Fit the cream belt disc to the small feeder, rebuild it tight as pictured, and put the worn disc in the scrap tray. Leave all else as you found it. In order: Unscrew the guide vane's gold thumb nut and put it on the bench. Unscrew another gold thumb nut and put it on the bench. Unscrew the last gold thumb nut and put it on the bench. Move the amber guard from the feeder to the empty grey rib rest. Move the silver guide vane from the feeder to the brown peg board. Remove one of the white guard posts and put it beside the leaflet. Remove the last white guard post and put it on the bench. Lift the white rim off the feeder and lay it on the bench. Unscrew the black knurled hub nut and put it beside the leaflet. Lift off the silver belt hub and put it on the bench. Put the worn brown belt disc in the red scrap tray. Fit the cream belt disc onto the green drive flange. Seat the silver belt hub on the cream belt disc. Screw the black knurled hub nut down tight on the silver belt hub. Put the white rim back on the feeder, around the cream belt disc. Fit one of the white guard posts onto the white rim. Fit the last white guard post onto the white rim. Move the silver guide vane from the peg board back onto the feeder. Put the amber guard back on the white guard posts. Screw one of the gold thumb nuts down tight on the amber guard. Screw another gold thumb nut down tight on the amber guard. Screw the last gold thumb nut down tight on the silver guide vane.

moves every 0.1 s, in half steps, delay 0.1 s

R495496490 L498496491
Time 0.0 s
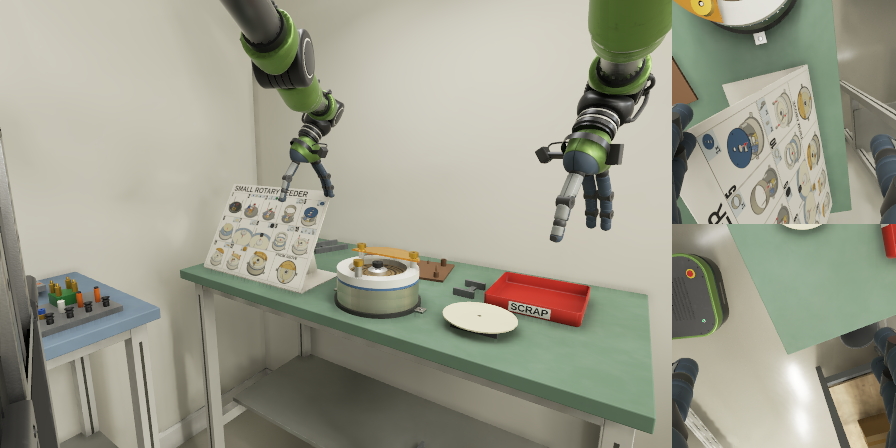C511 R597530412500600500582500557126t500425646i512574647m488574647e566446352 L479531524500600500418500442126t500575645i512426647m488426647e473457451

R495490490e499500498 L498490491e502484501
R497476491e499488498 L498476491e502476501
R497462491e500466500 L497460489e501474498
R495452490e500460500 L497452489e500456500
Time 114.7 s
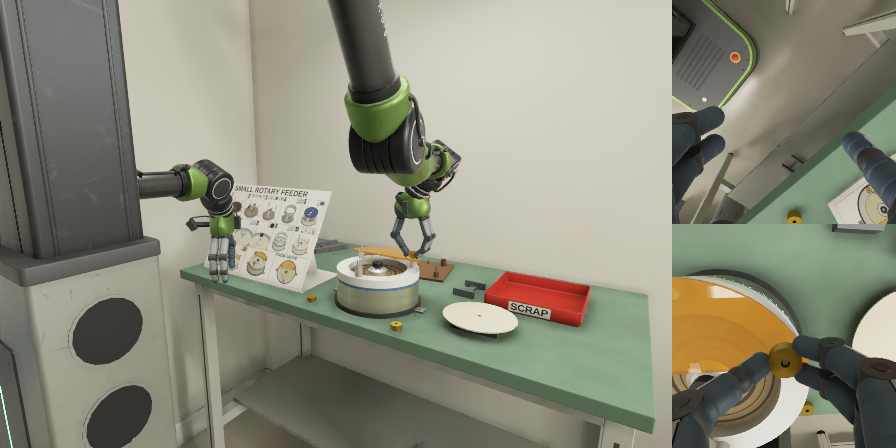C511 R547564496505600498589495454015t500483645i512515646m488514646e518496412 L430572490500600500501500600088t500553646i512448647m488448647e383504401

R497496495499358502500
R499496496499358502500
R499496496498358501500
R500496494498356499500
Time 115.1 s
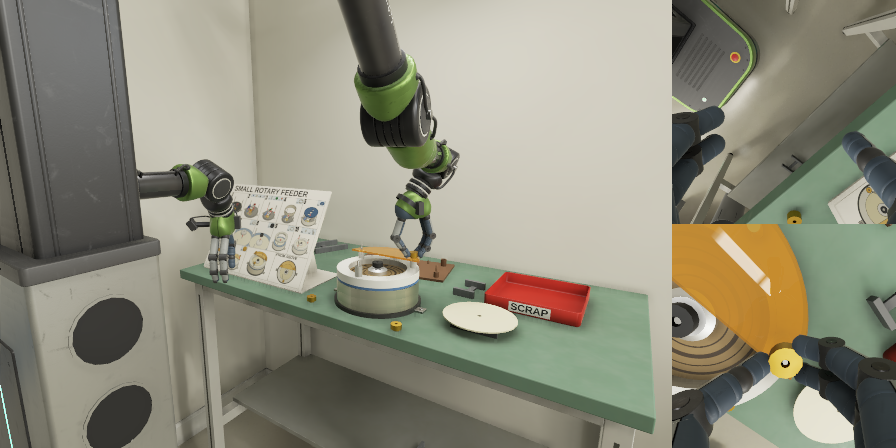C511 R547564496504600503594495534014t500483645i512514646m488514646e523485424 L430572490500600500501500600088t500553646i512448647m488448647e383504400

R500496494498356499500
R500496494498356499500
R500496494496356499500
R499496496499356498500
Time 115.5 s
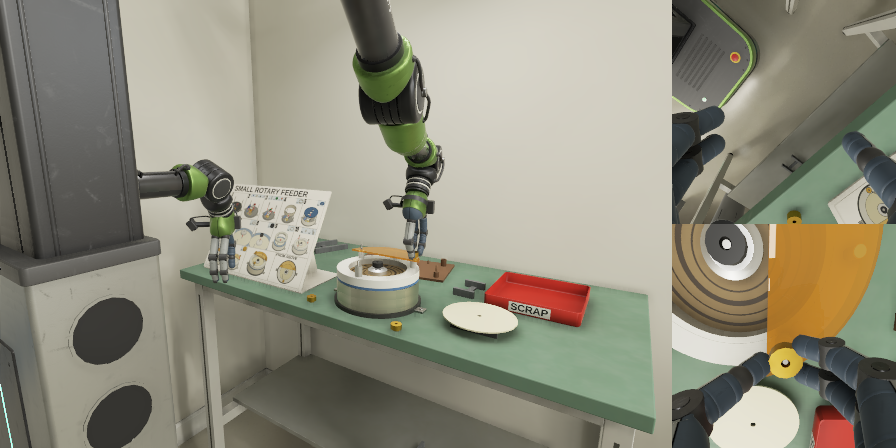C511 R547564496500600506539495592014t500483645i512515646m488514646e522476434 L430572490500600500501500600088t500553646i512448647m488448647e383504400

R501496496499356498500
R501496496499356496500
R501498496499356496500
R501498496499356496500
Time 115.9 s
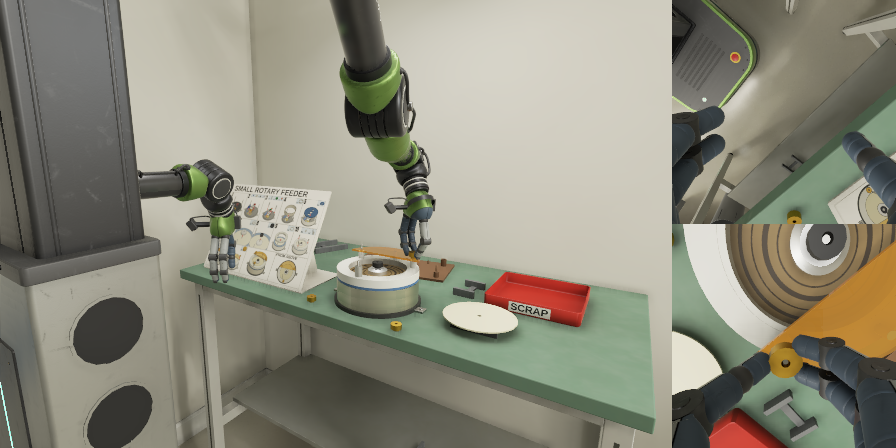C511 R547564496496600505458494591014t500483645i512515646m488514646e516481432 L430572490500600500501500600088t500553646i512448647m488448647e383504400

R501498498501356496500i500492497
R501498498501356496500
R501496498501356496500
R501498498501356496500
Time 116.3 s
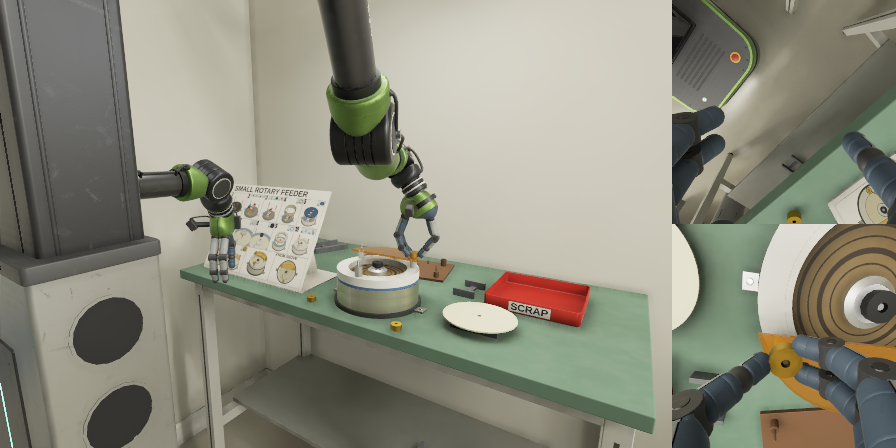C511 R548564496494600501405494531014t500483645i512514646m488514646e509493421 L430572490500600500501500600088t500553646i512448647m488448647e383504400

R501498498503356497500
R499498498502356499500
R499496498502364499500
R501496498503404497500
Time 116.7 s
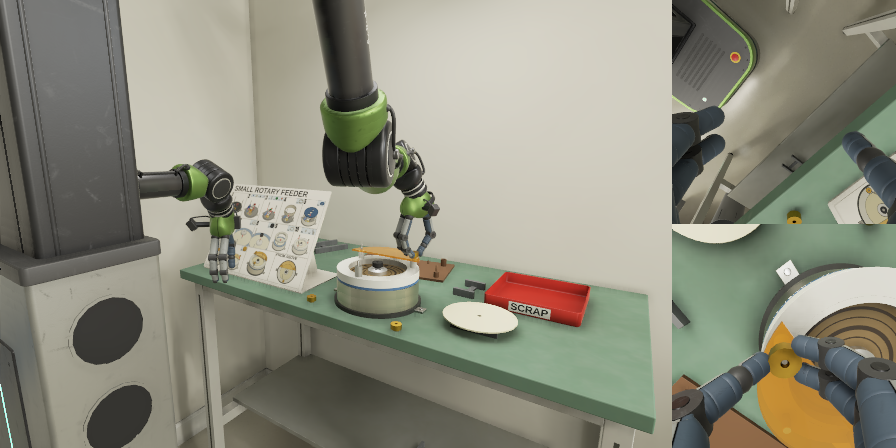C511 R547564496495600496413494451014t500482645i512514646m488514646e507500409 L430572490500600500501500600088t500553646i512448647m488448647e383504400

R501496498505448497500
hold
hold
hold
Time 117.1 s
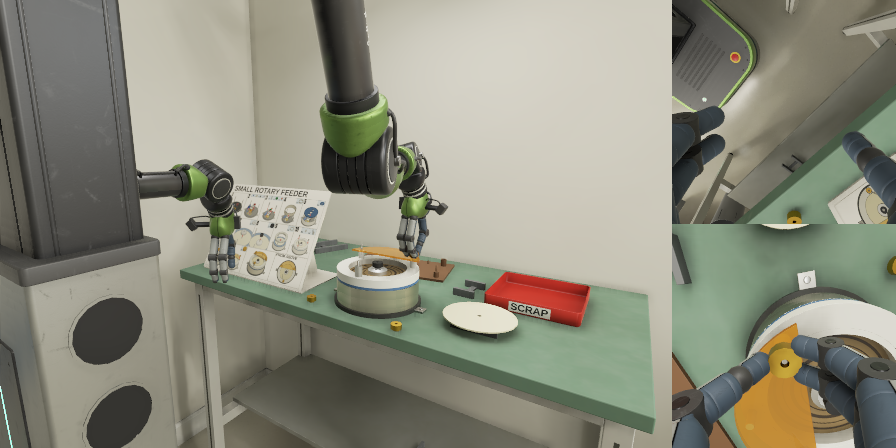C511 R547563496497600496433495426014t500482645i512514646m488514646e507503404 L430572490500600500501500600088t500553646i512448647m488448647e383504400

hold
Rt500505499i500496499m500497499
R501498498500506500500t500499500i500499500m500499500
R502498499500526500500t500498500i500501500m500501500
R503498497500552500500t500497500i500503500m500503500
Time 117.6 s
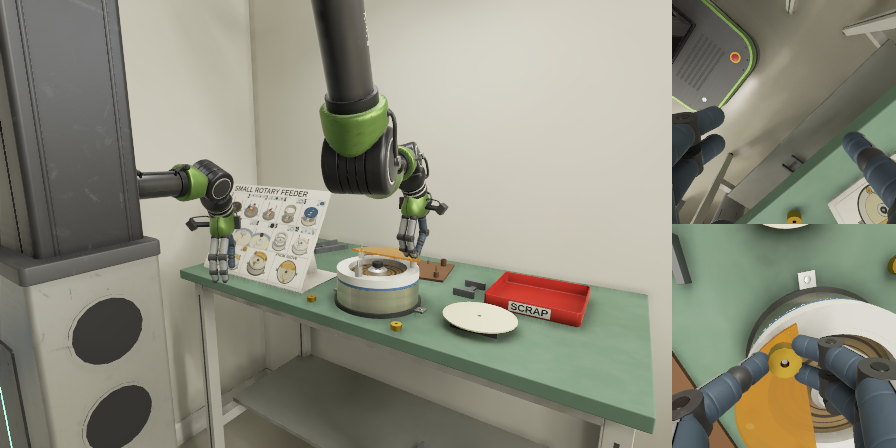C511 R547563496497600496432495427016t500481645i512514647m488514646e507503404 L430572490500600500501500600088t500553646i512448647m488448647e383504400

R501498496500586500500t500497500i500504500m500504500
R501498496500616500500t500495500i500507500m500507500
R501498496501634498500t500497500i500506500m500506500
R501498498499642498500
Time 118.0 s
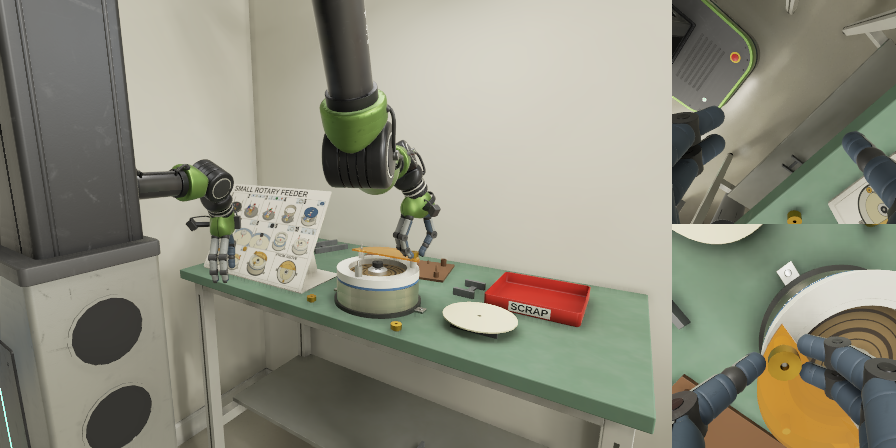C511 R547564495494600498405494469026t500477645i512520647m488520646e507501408 L430572490500600500501500600088t500553646i512448647m488448647e383504401

R501498496499642498500
R499496496499644498500i500501500
R499496496498644499500i500501500
R497496495498644499500
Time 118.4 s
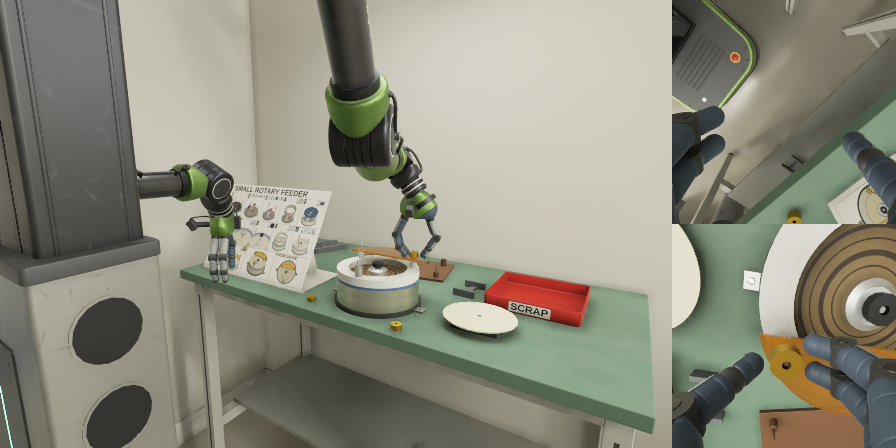C511 R548564495495600503413495549030t500476645i512523647m488523646e509493420 L430572490500600500501500600088t500553646i512448647m488448647e383504401

R497496495498642499500
R497496495498642499500
R497496495498642501500
R497496495499644502500
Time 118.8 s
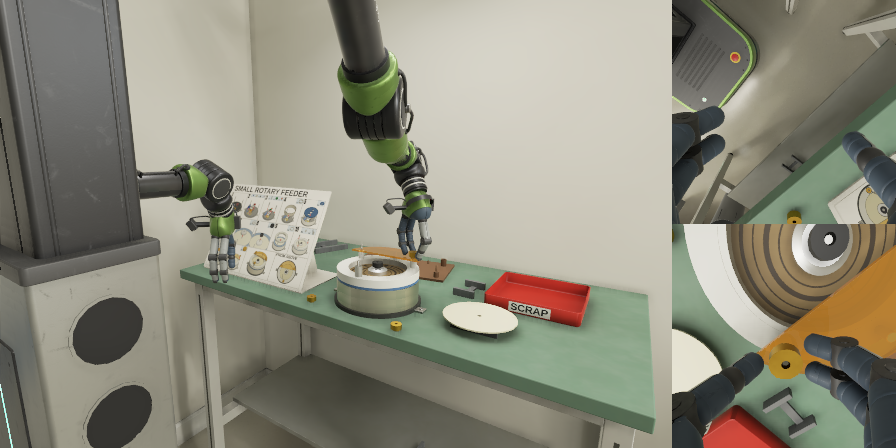C511 R547564496499600505477495597030t500476645i512523647m488523646e515482431 L430572490500600500501500600088t500553646i512448647m488448647e383504400

R497496495499644502500
R497496495499644502500
R499496498501644502500
R497498497501644502500
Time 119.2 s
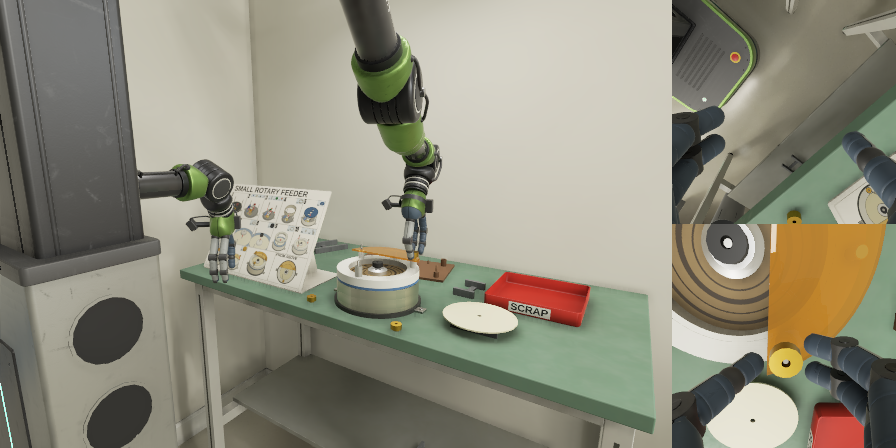C511 R547563496503600504556495583030t500476645i512523647m488523646e522475434 L430572490500600500501500600088t500553646i512448647m488448647e383504400

R498498499501644502500
R498498499501644502500
R498498501502644501500
R498500501502644501500
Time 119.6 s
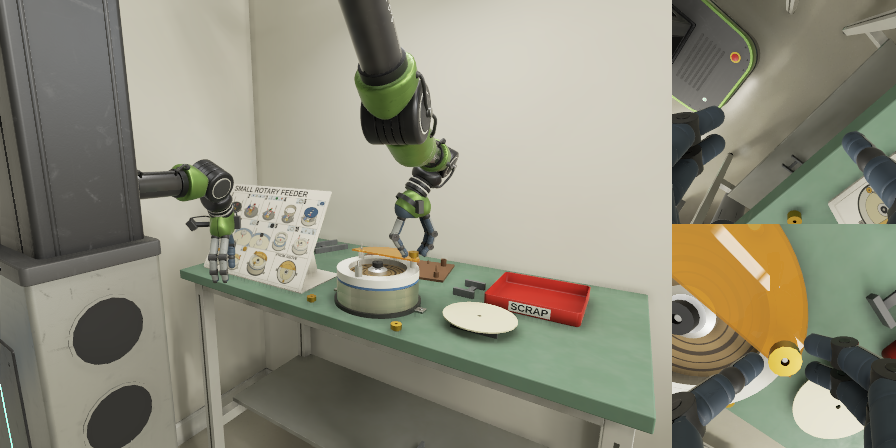C511 R547563496505600500599495514030t500476645i512523647m488523646e523484425 L430572490500600500501500600088t500553646i512448647m488448647e383504400

R498500501504644501500
R500498500504644501500
R500498500504644499500
R502498501502644499500
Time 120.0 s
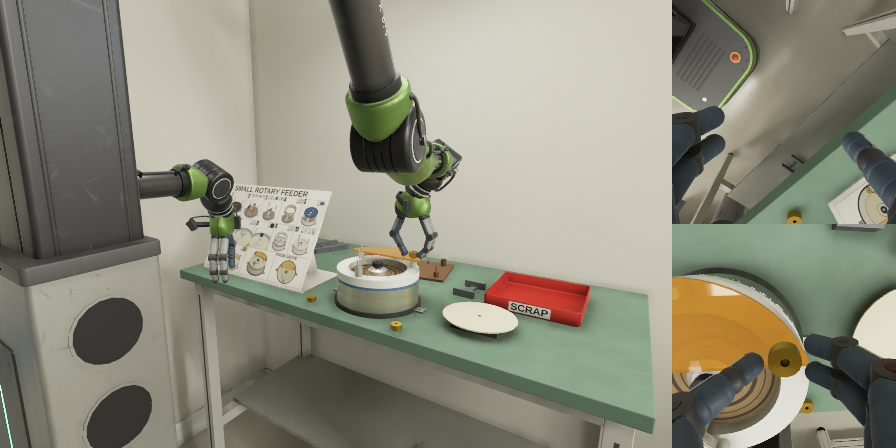C511 R547563496504600496577495437030t500476645i512523647m488523646e518495413 L430572490500600500501500600088t500553646i512448647m488448647e383504400

R500498500502644499500
R500498500502636499500
R499498502505596497500
R499498502505552497500
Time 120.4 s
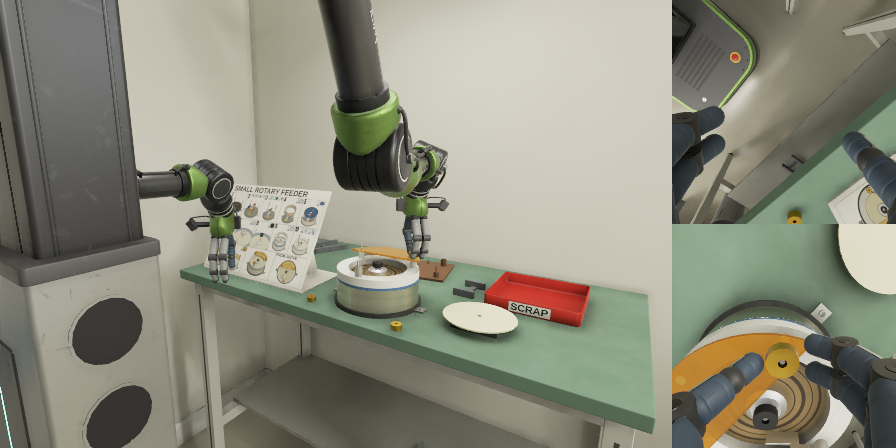C511 R547563496500600494507494400030t500476645i512523647m488523646e511502404 L430572490500600500501500600088t500553646i512448647m488448647e383504401

hold
R501498498
hold
hold
hold
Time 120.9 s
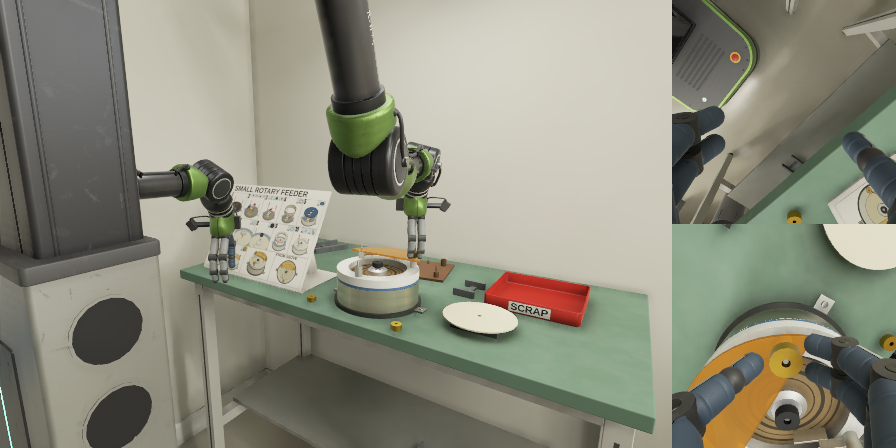C511 R547563496500600496493496400030t500476645i512523647m488523646e509503403 L430572490500600500501500600088t500553646i512448647m488448647e383504401

R499500498498498499500t500504500i500496500m500497500
R499500498498496499500i500495500m500496500
Rt500504500i500495500m500496500
R498498499500496500500t500504500i500495500m500496500
R500498500500496500500t500504500i500495500m500496500
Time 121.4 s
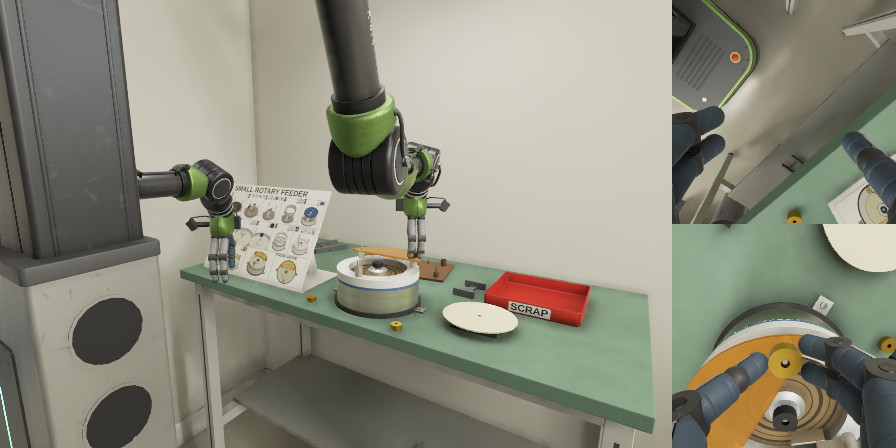C511 R547563496500600495495495400022t500480645i512519647m488519646e509503403 L430572490500600500501500600088t500553646i512448647m488448647e383504401

R501498498500492500500t500504500i500495500m500496500
R499498498500474500500t500499500i500499500m500496500
R499498498502448501500t500501499i500498499m500499500
R497500497500414500500t500506498i500495498m500497499
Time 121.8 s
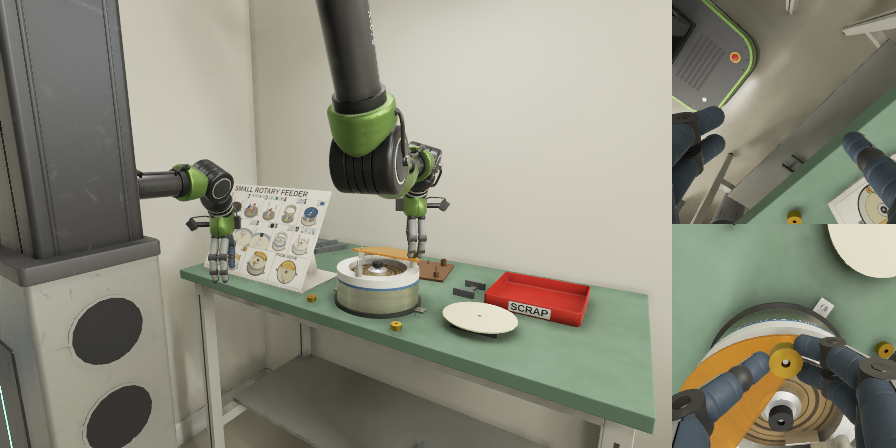C511 R547563496501600495503495400017t500481646i512516647m488516647e510502403 L430572490500600500501500600088t500553646i512448647m488448647e383504401

R499498498500386500500t500509497i500494498m500497499
R497498497500368500500t500509497i500494498m500496498
R497498497501360502500t500510497i500494498
R497498495501356502500t500510496i500493497m500495498
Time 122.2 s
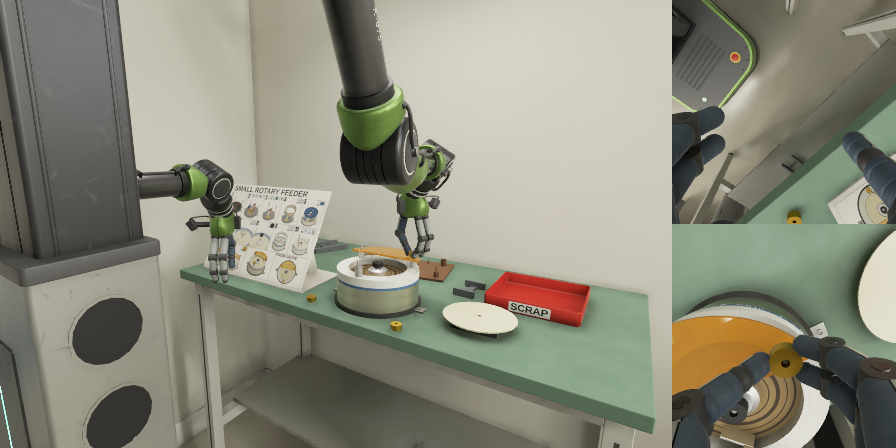C511 R547564496505600496562494422015t500483645i512515646m488515646e514499408 L430572490500600500501500600088t500553646i512448647m488448647e383504401

R497496495499356502500t500510496i500492497m500494498
R499496496499356502500
R499496496498356501500
R500496494498356501500
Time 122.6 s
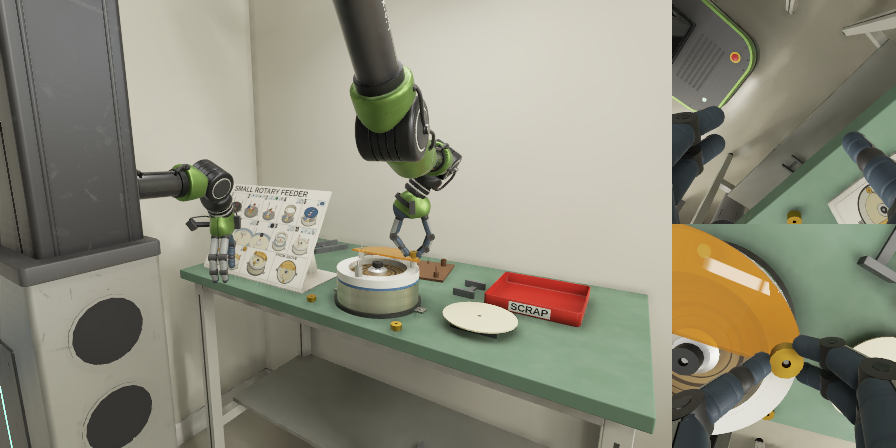C511 R547564496506600501600494493014t500483645i512515646m488515646e520491418 L430572490500600500501500600088t500553646i512448647m488448647e383504400

R500496494498358501500
R500496494498358501500
R502496494498358501500
R502496494498356499500
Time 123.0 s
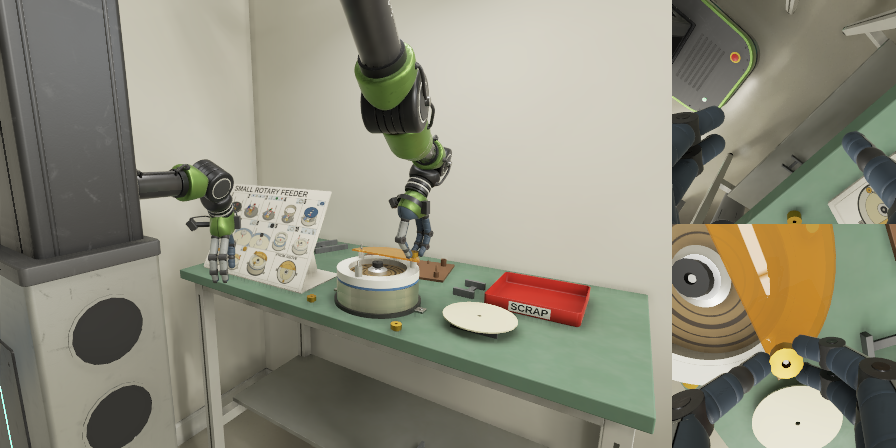C511 R547564496503600505573495569014t500483645i512515646m488515646e523480430 L430572490500600500501500600088t500553646i512448647m488448647e383504400

R502496494498356499500
R501496496499356498500
R501496496499356498500
R501496496499356496500
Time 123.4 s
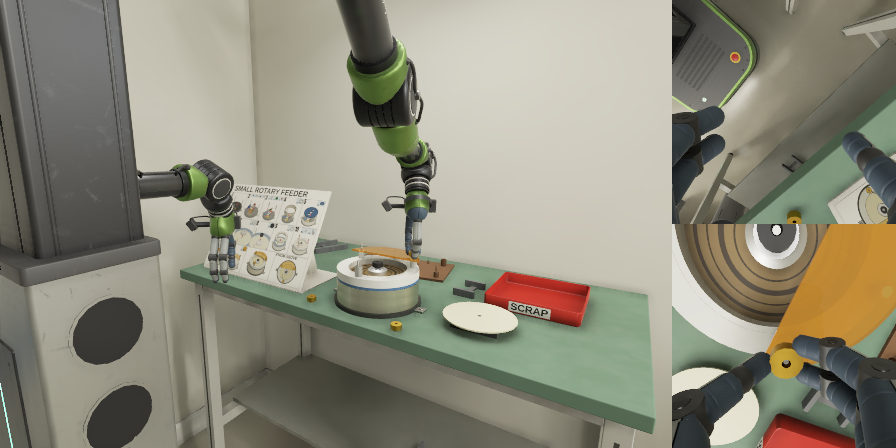C511 R547564495498600506499494600014t500483645i512515646m488515646e519476434 L430572490500600500501500600088t500553646i512448647m488448647e383504400

R501496498499356496500
R501496498499356496500
R501496498499356496500
R501496498501356496500
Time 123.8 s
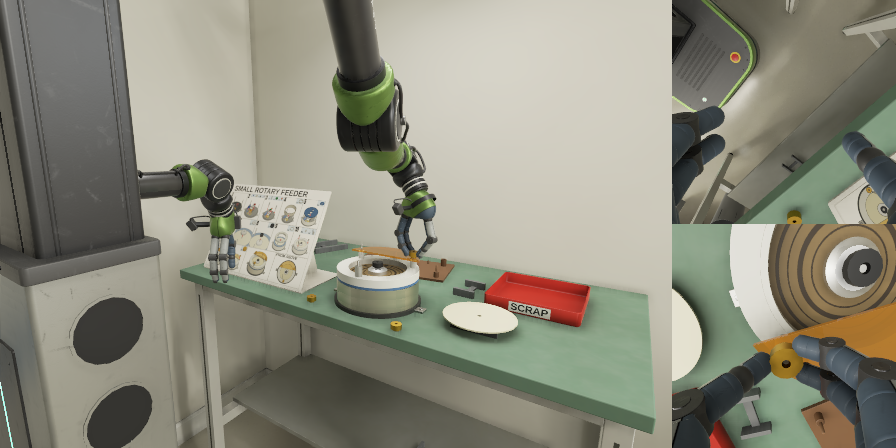C511 R548563496495600503426494567014t500483645i512515646m488515646e512487427 L430572490500600500501500600088t500553646i512448647m488448647e383504400

R500496500501356496500
R500496500502356499500
R498496499502356499500
R498496499502356499500
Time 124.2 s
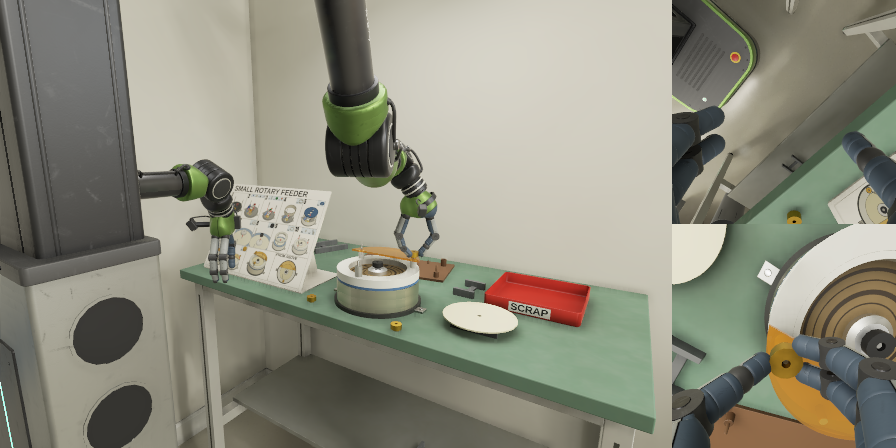C511 R548563496494600498401494490014t500483645i512515646m488515646e507497415 L430572490500600500501500600088t500553646i512448647m488448647e383504400

R498496499503364497500
R500496500505402497500
hold
R501496498
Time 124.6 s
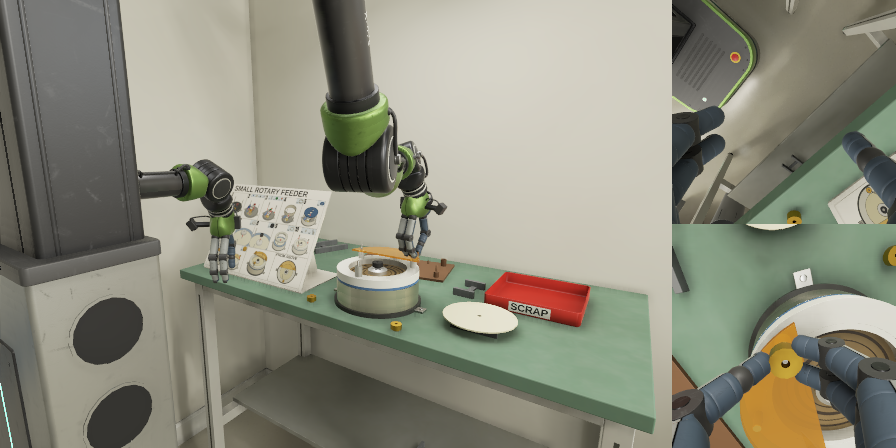C511 R547563496497600495430494429014t500483645i512514646m488515646e507502406 L430572490500600500501500600088t500553646i512448647m488448647e383504400

R501496498502496499500
hold
hold
Rt500505499i500497499m500497499
R501496498500506500500t500499500i500499500m500499500
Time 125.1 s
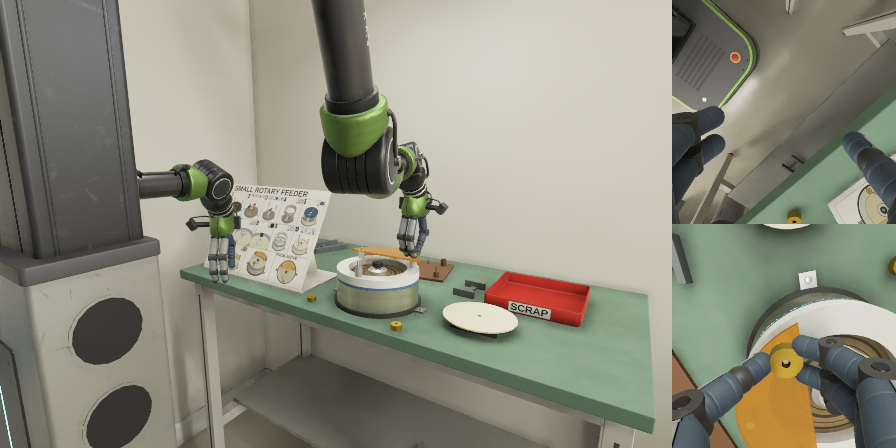C511 R547563496497600496433495426015t500483645i512515646m488515646e507503404 L430572490500600500501500600088t500553646i512448647m488448647e383504400

R501498496500526500500t500498500i500501500m500501500
R501498496500550500500t500497500i500502500m500503500
R501498496500586500500t500496500i500504500m500504500
R501498496500614500500t500495500i500507500m500506500
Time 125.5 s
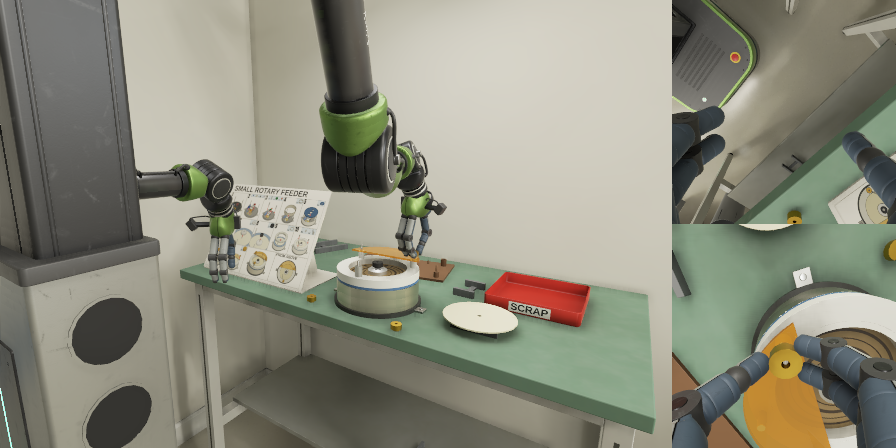C511 R548563496497600497421495438020t500480645i512516647m488517646e506502405 L430572490500600500501500600088t500553646i512448647m488448647e383504400

R499498496500634500500t500497500
R499498496501642498500t500498500
R499498496499644498500
R499498496498644499500
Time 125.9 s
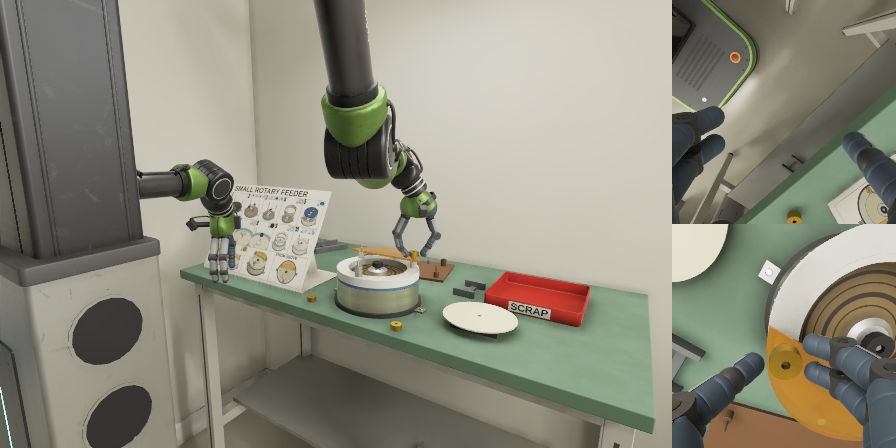C511 R548563496495600501401495509029t500476645i512523647m488522646e507498413 L430572490500600500501500600088t500553646i512448647m488448647e383504401

R499496496498642499500
R499496496498642499500
R497496495498642499500
R497496495498644501500
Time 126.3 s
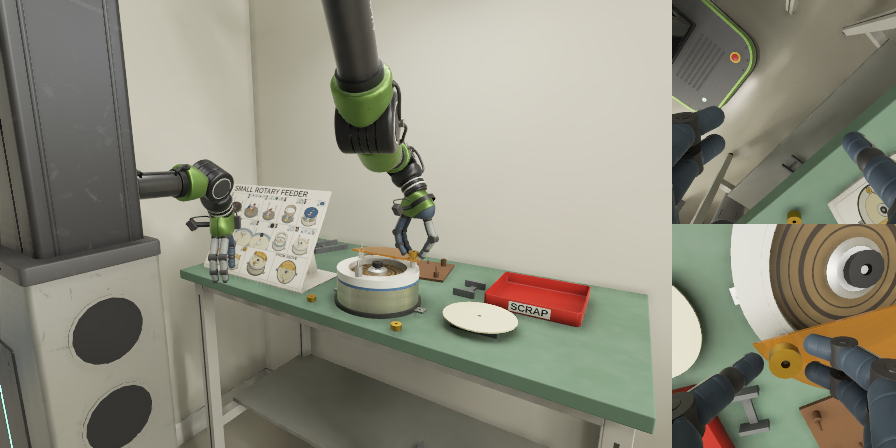C511 R547563496497600504439495579030t500476645i512523647m488523646e511488426 L430572490500600500501500600088t500553646i512448647m488448647e383504401

R498496493498644501500
R497496495499644502500
R497496495499644502500
R497498497499644502500
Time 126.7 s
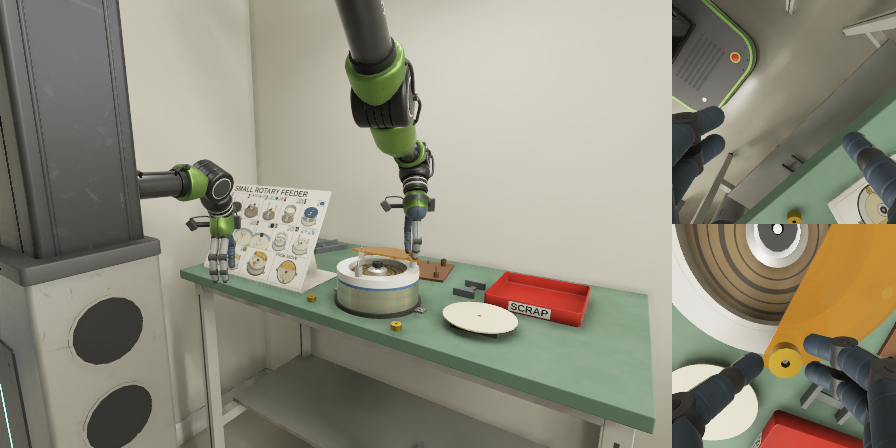C511 R547563496501600505518495598030t500476645i512523647m488523646e519477434 L430572490500600500501500600088t500553646i512448647m488448647e383504400

R497498497499644502500
R497498497501644502500
R496498499501644502500
R498498499503644503500
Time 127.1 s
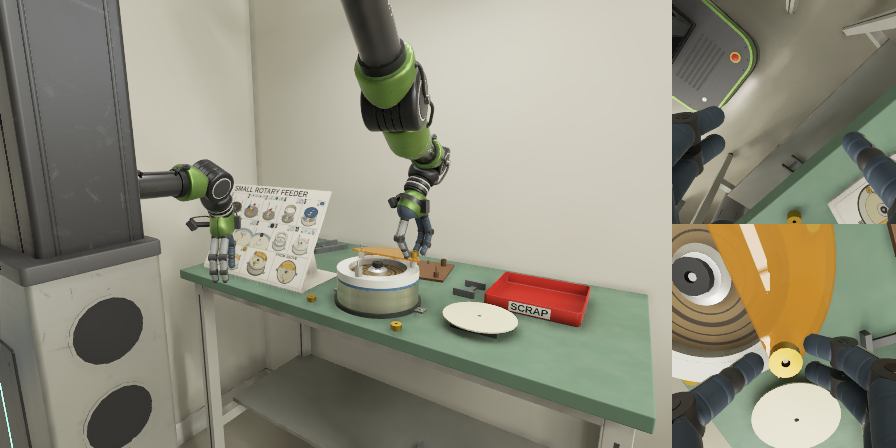C511 R547563496505600502585495553030t500476645i512523647m488523646e523479431 L430572490500600500501500600088t500553646i512448647m488448647e383504400

R498498501504644501500
R498498499502644501500
R498498499502644501500
R500498500502644501500
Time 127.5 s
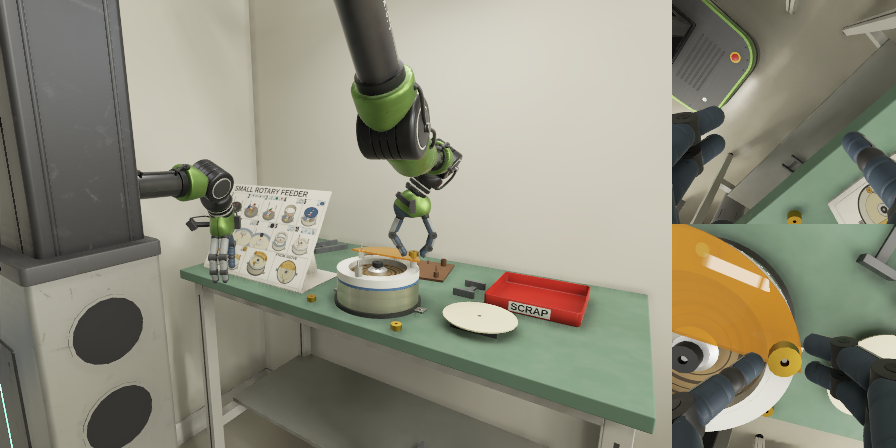C511 R547563496505600498596494473030t500476645i512523647m488523646e521490419 L430572490500600500501500600088t500553646i512448647m488448647e383504400

R500500500504644499500
R502498501502644499500
R500498500502642499500
R501498502502636499500
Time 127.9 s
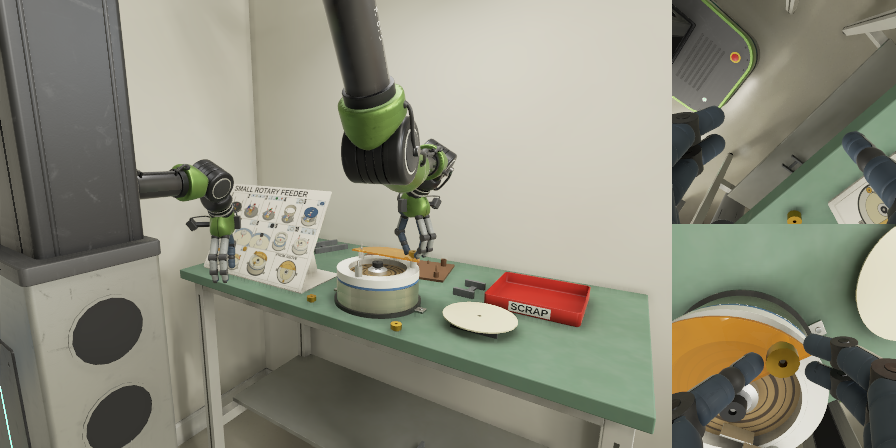C511 R547563496502600494545494411030t500476645i512523647m488523646e515499408 L430572490500600500501500600088t500553646i512448647m488448647e383504400

R499498502505596497500
R499498502505552497500
R500498500
hold
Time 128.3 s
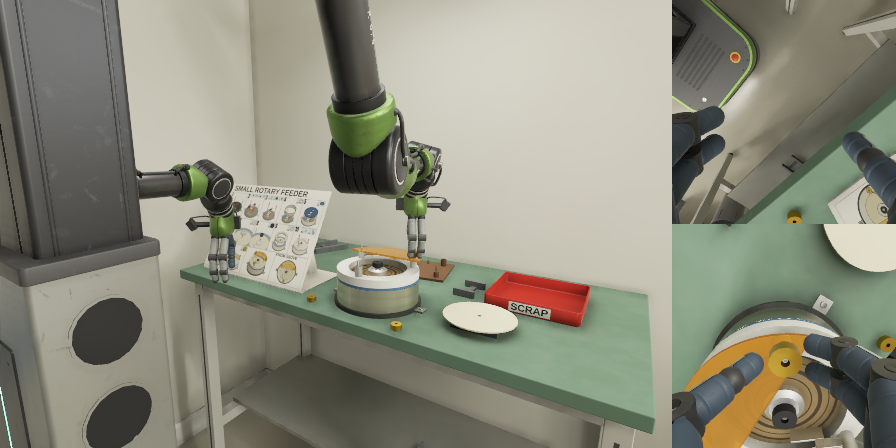C511 R547563496500600495494495400030t500476645i512523647m488523646e510503403 L430572490500600500501500600088t500553646i512448647m488448647e383504401

hold
hold
Rt500504500i500495500m500495500
R499500498500498500500
R499500498500496500500t500504500i500495500m500495500
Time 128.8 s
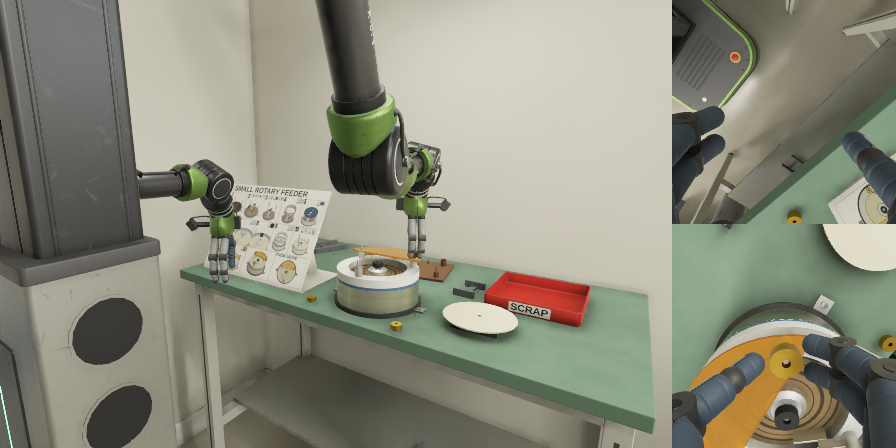C511 R547563496500600496493496400026t500478645i512521647m488521647e509503403 L430572490500600500501500600088t500553646i512448647m488448647e383504401

R499500498500494500500t500504500i500495500m500495500
Rt500504500i500495500m500495500
R499498498500492500500t500504500i500495500m500495500
R498498499500474500500t500499500i500499500m500499500
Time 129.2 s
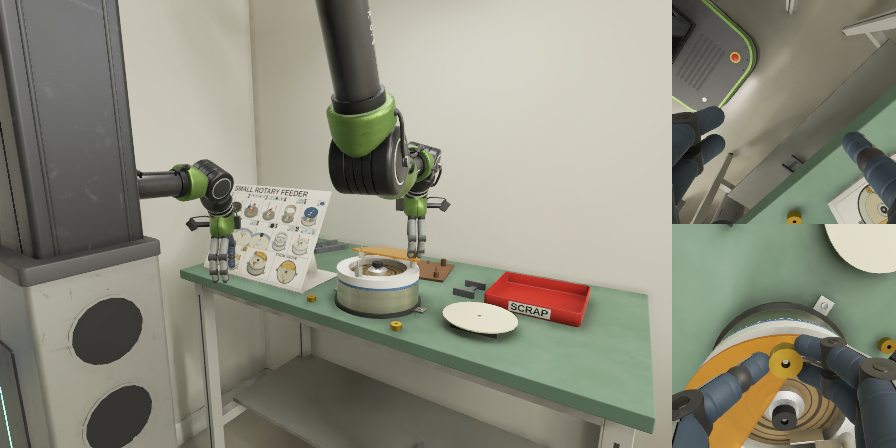C511 R547563496500600496496496400017t500482645i512516647m488516647e510503403 L430572490500600500501500600088t500553646i512448647m488448647e383504401

R498498499500450500500t500504499i500497499m500497499
R499498498500414500500t500508497i500494497m500494497
R499498498500386500500t500511496i500492497m500493497
R497498497500366500500
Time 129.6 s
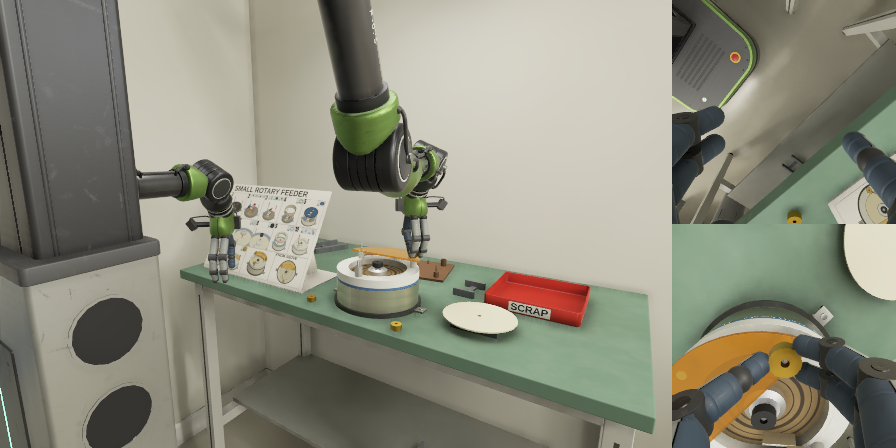C511 R547563496502600495528495404015t500482645i512515646m488514646e511502404 L430572490500600500501500600088t500553646i512448647m488448647e383504401

R497496497501360502500t500511496i500492497m500493498
R497496495501356502500
R497496495501356502500
R499496496499356502500
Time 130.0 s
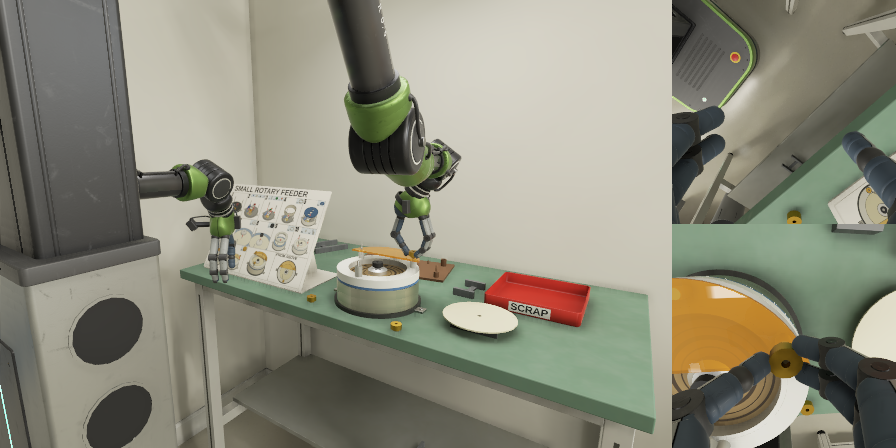C511 R547563496505600498589495454014t500483645i512514646m488514646e517496412 L430572490500600500501500600088t500553646i512448647m488448647e383504401

R499496496498358501500
R499496496498358501500
R499496496498358501500
R500496494498356501500
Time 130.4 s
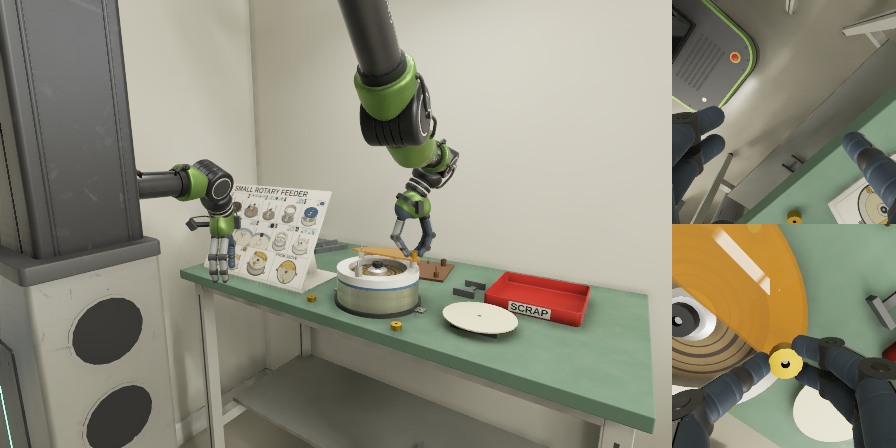C511 R547563496505600503594495534014t500483645i512514646m488514646e523485424 L430572490500600500501500600088t500553646i512448647m488448647e383504400

R500496494498356499500
R500496494498356499500
R502496494498356499500
R501496496499356498500
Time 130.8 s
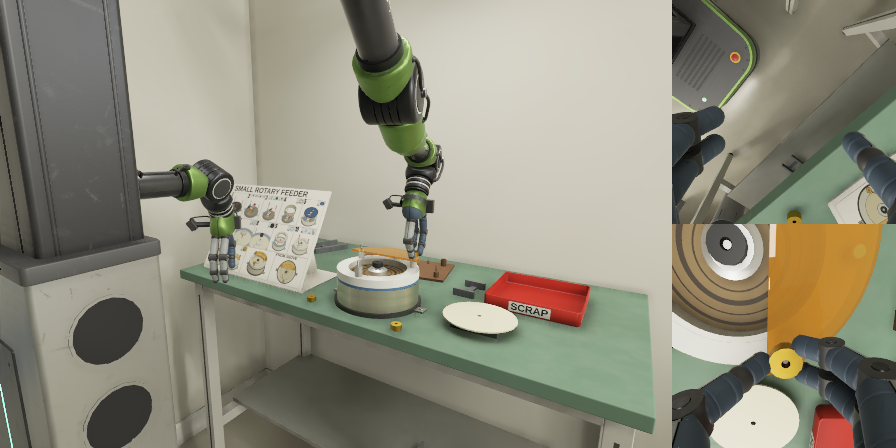C511 R547563496501600505539495592014t500483645i512514646m488514646e522476434 L430572490500600500501500600088t500553646i512448647m488448647e383504400

R501496496499356498500
R501496496499356498500
R501496496499356498500
R501496498499356496500
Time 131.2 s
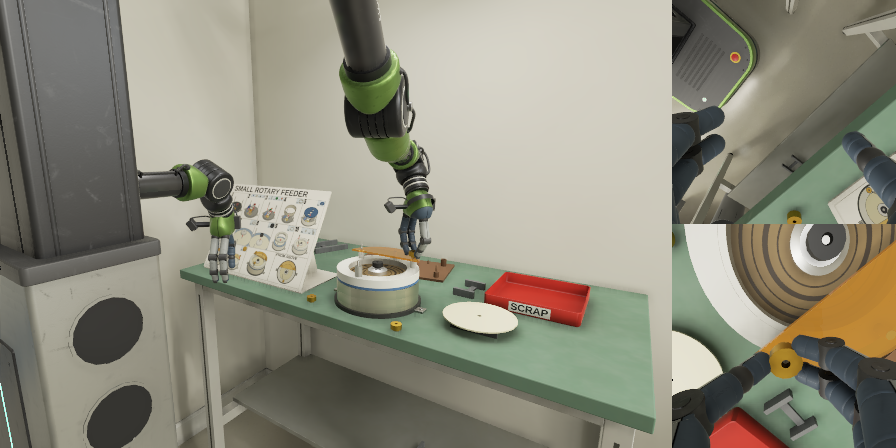C511 R547563496496600504458494591014t500483645i512514646m488514646e516481431 L430572490500600500501500600088t500553646i512448647m488448647e383504400

R501496498501356496500
R501496498501356496500
R501496498501356496500
R501496498503356497500
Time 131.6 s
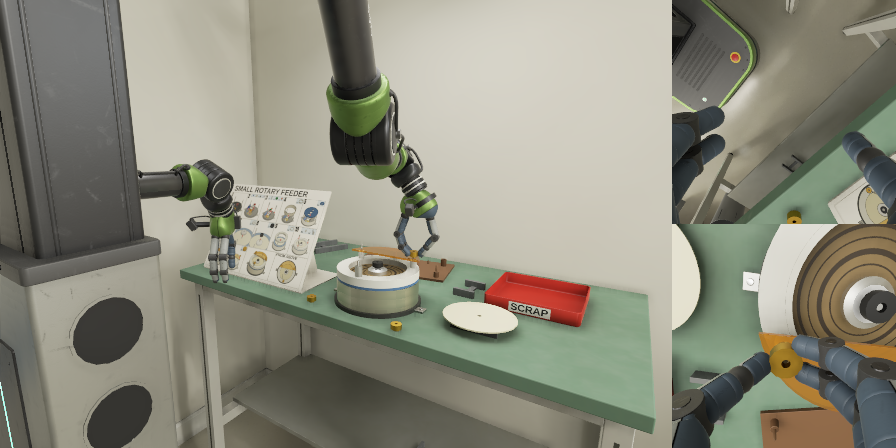C511 R548563496494600500405494531014t500483645i512514646m488514647e509493421 L430572490500600500501500600088t500553646i512448647m488448647e383504400

R500496500502358499500
R498496499502358499500
R500496500503364497500
R500496500505402497500
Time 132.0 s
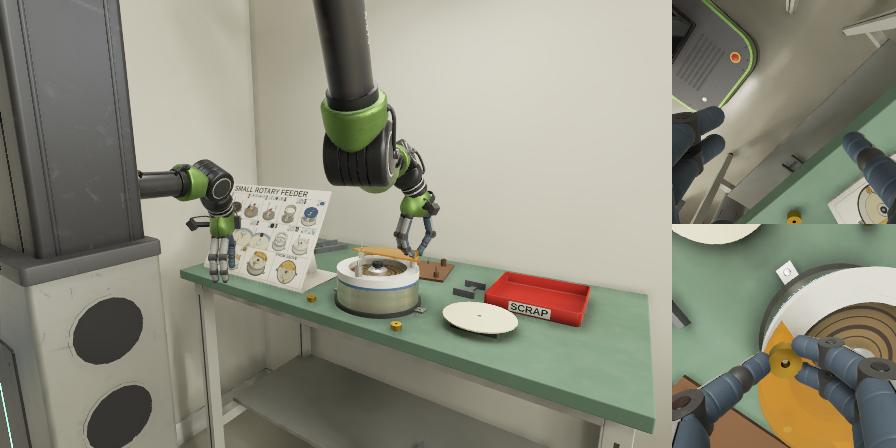C511 R547563496495600496413493451014t500483645i512514646m488514646e507500409 L430572490500600500501500600088t500553646i512448647m488448647e383504400

hold
hold
hold
hold
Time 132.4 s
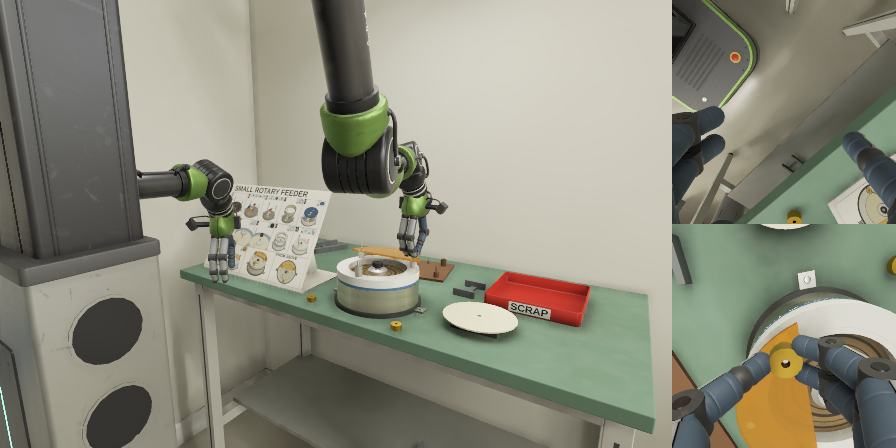C511 R547563496497600496433495426014t500483645i512514646m488514647e507502405 L430572490500600500501500600088t500553646i512448647m488448647e383504400

hold
Rt500505499i500496499m500496499
R501496496500506500500t500499500i500499500m500499500
R501498496500524500500t500498500i500501500m500501500
R501498496500550500500t500497500i500503500m500503500
R501498496500586500500t500497500i500504500m500504500
